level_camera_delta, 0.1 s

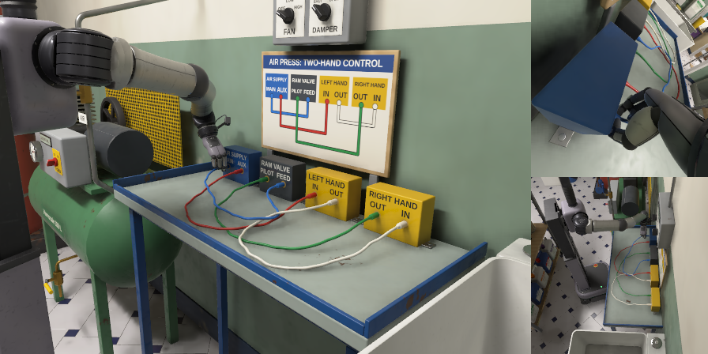R -141 349 1295, 5 97 25, 43 20 -88, 0, tips 13 30 90, 16 45 92, 6 38 53, -8 36 47. Base. Camera 386, 0 27 96, 100 -1 0

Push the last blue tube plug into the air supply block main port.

R497499499500500500505t502494501i498509499m500499507r500499507 B500500500
